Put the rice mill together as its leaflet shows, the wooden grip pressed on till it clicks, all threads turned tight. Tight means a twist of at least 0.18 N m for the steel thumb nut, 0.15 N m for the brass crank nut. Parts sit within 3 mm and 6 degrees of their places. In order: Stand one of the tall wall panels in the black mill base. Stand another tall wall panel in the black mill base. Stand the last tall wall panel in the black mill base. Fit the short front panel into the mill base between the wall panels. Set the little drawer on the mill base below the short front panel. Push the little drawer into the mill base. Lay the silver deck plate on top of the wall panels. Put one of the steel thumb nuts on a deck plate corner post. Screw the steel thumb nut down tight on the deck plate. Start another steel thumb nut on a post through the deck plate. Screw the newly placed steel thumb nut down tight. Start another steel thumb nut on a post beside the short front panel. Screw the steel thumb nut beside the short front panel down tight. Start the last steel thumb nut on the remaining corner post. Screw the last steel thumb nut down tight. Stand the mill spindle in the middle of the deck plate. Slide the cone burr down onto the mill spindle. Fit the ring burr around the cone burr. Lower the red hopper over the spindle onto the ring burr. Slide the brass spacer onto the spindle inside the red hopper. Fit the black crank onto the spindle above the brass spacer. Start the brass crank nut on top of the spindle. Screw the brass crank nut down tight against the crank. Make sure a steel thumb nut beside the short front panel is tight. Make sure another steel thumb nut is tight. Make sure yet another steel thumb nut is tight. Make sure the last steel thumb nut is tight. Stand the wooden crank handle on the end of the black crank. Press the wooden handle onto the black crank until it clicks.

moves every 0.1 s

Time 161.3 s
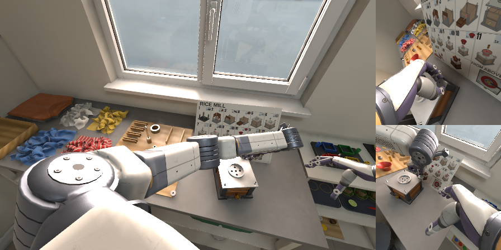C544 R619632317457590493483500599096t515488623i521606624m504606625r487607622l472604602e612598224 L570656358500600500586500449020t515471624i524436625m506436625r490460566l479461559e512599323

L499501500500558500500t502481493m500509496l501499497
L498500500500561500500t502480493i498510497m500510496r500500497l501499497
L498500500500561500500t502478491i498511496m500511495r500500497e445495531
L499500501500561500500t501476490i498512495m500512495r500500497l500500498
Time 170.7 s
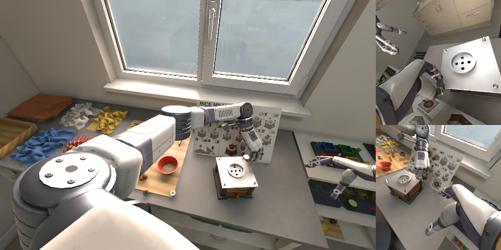C544 R619632317457590493483500599096t515488623i521606624m504606625r487607622l472604602e611598224 L570656358500600500446501584018t515470624i523437625m506437624r490457556l478458551e492587342

Lt500484495m500505498
Lt500492498i500504499m500503499
L501499499500499501500t501500500i499500500m500501500
L500499499501487501500t501502500i499498500m500498500e483498507
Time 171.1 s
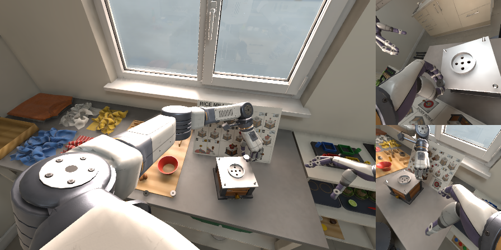C544 R619632317457590493483500599096t515488623i521606624m504606625r487607622l472604602e612598224 L570656358500600499446500584019t515471624i524437625m506437625r490457556l478458551e492587342

L500500500501465500500t500503500i500496500m500496500
L499500500501451500500t500502500i500495500
L498500500500450499500i500497500m500497500e450497512
L499499500500453499500t500502500m500498500r500502503l500501501
